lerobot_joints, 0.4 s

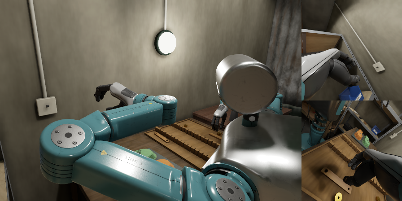R joints 103 93 -100 64 130 -93 -101, 341 -593 83, 0 2 -100, 30 95 2, 33, tips 15 23 124, 24 71 125, 6 71 125. L joints 120 33 -83 136 22 -115 100, 506 125 392, 83 5 -55, -53 -25 -81, 31, tips 15 -24 124, 24 -70 125, 6 -70 125. Torso joints 265. Base. Camera -5 571 614, 56 -77 -30, -81 -59 0
{"right_j1.pos": 103.5, "right_j2.pos": 92.7, "right_j3.pos": -99.7, "right_j4.pos": 64.4, "right_j5.pos": 129.5, "right_j6.pos": -92.6, "right_j7.pos": -101.4, "right_grip.pos": 35, "right_thumb_x.pos": 15.3, "right_thumb_y.pos": 22.7, "right_thumb_z.pos": 124.3, "right_index_x.pos": 24.0, "right_index_y.pos": 70.7, "right_index_z.pos": 125.2, "right_middle_x.pos": 6.4, "right_middle_y.pos": 71.1, "right_middle_z.pos": 125.4, "left_j1.pos": 120.2, "left_j2.pos": 32.8, "left_j3.pos": -83.4, "left_j4.pos": 135.8, "left_j5.pos": 22.2, "left_j6.pos": -114.9, "left_j7.pos": 99.9, "left_grip.pos": 33, "left_thumb_x.pos": 15.3, "left_thumb_y.pos": -23.8, "left_thumb_z.pos": 124.5, "left_index_x.pos": 23.8, "left_index_y.pos": -69.9, "left_index_z.pos": 125.4, "left_middle_x.pos": 6.4, "left_middle_y.pos": -70.2, "left_middle_z.pos": 125.0, "t1.pos": 265.1, "forward.pos": 0.0, "left.pos": 0.0, "turn_left.pos": 0.0}

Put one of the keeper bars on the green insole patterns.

{"right_j1.pos": 100.5, "right_j2.pos": 91.4, "right_j3.pos": -102.3, "right_j4.pos": 60.9, "right_j5.pos": 132.2, "right_j6.pos": -90.5, "right_j7.pos": -106.2, "right_grip.pos": 34, "right_thumb_x.pos": 15.4, "right_thumb_y.pos": 22.7, "right_thumb_z.pos": 124.3, "right_index_x.pos": 23.9, "right_index_y.pos": 70.7, "right_index_z.pos": 125.2, "right_middle_x.pos": 6.4, "right_middle_y.pos": 70.7, "right_middle_z.pos": 125.3, "left_j1.pos": 120.2, "left_j2.pos": 32.8, "left_j3.pos": -83.4, "left_j4.pos": 135.8, "left_j5.pos": 22.2, "left_j6.pos": -114.9, "left_j7.pos": 99.9, "left_grip.pos": 33, "left_thumb_x.pos": 15.5, "left_thumb_y.pos": -23.4, "left_thumb_z.pos": 124.6, "left_index_x.pos": 23.9, "left_index_y.pos": -70.2, "left_index_z.pos": 125.5, "left_middle_x.pos": 6.4, "left_middle_y.pos": -70.5, "left_middle_z.pos": 125.1, "t1.pos": 265.1, "forward.pos": 0.0, "left.pos": 0.1, "turn_left.pos": 0.0}
